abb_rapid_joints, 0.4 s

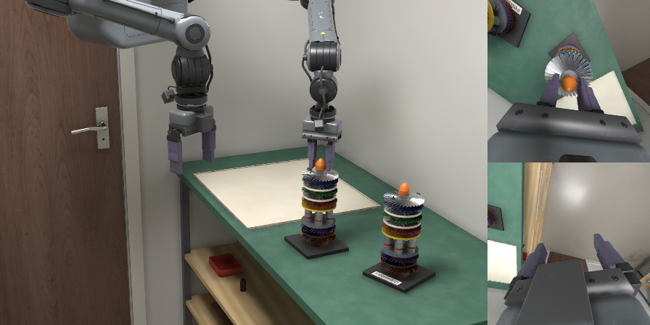R joints 103 47 -117 107 -71 3 149, 463 -266 356, 0 0 -100, 0 -100 0, 94. L joints 89 25 -119 83 -60 2 -104, 518 171 244, 0 0 -100, -96 -29 0, 36. Torso joints 780. Base. Camera 1518 -1387 893, -59 73 -33, 78 63 0
T_ROB_R: MoveAbsJ [102.6,46.6,-116.8,106.9,-70.8,3.3,148.8], vmax, fine, tool0;
T_ROB_R: g_MoveTo 94.0;
T_ROB_L: MoveAbsJ [88.8,24.6,-119.5,83.2,-60.0,2.2,-103.7], vmax, fine, tool0;
T_ROB_L: g_MoveTo 36.2;
Set_torso [779.5];
Set_base [0.0,0.0,0.0];

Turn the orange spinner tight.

T_ROB_L: MoveAbsJ [83.1,26.8,-109.5,81.6,-66.7,-2.9,-59.6], vmax, fine, tool0;
Set_base [0.1,-0.1,0.0];
